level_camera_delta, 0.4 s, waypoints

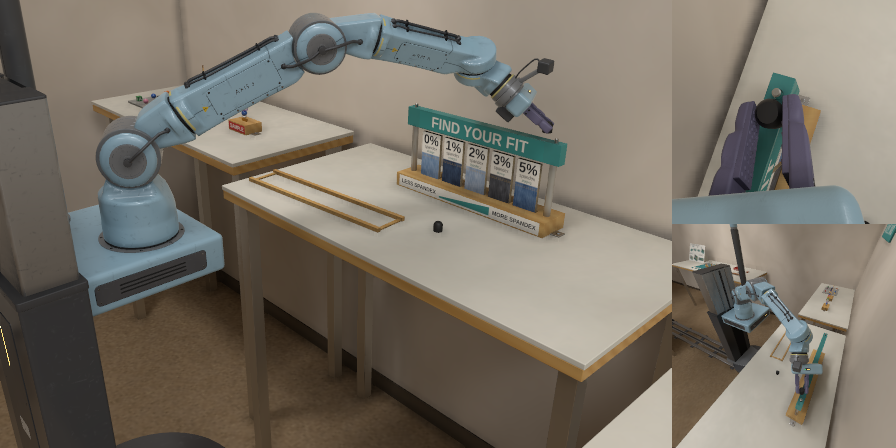R 418 386 1316, 73 61 -29, -37 0 -93, 19. Base. Camera 616, 0 41 91, 100 0 0

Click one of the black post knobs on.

R512504494500500500481 B500500500
